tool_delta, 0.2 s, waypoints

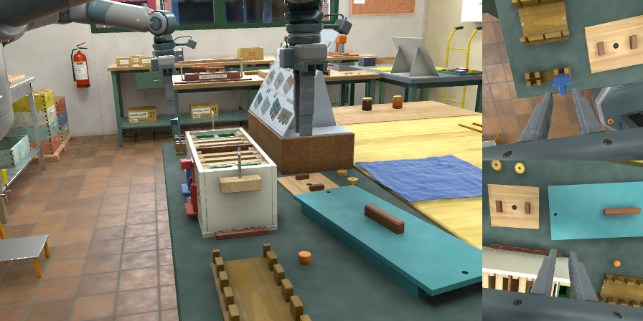R 119 205 890, 0 100 0, 19 0 -98, 22. L -226 249 1399, 3 100 1, 20 0 -98, 35. Base. Camera 393, -1 29 96, 100 3 0

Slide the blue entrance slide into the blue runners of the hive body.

R500501500500500500500 L500500510 B500500500
